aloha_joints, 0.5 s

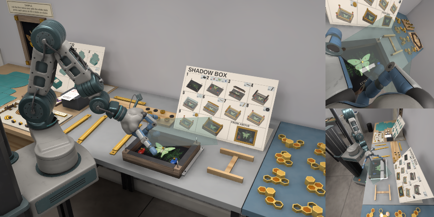R joints -74 119 12 147 0 -32 90, 415 -147 124, 57 -56 -60, -71 -70 -1, 160, tips 0 -119 141, -23 0 98, 0 126 136, 3 0 147. Torso joints 575. Base. Camera -345 -940 846, 62 62 -48, 69 -72 -4
[-1.292, 2.079, 0.215, 2.561, -0.008, -0.562, 1.579, 1.00, 0.000, -0.119, 0.141, -0.023, 0.000, 0.098, 0.000, 0.126, 0.136, 0.003, 0.000, 0.147, 0.575, 0.000, 0.000, 0.000]

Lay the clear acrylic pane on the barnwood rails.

[-1.540, 1.624, 0.361, 2.429, 0.754, -0.227, 2.507, 1.00, 0.000, -0.119, 0.140, -0.023, 0.000, 0.099, 0.000, 0.122, 0.140, 0.014, 0.000, 0.137, 0.575, 0.000, 0.000, 0.000]
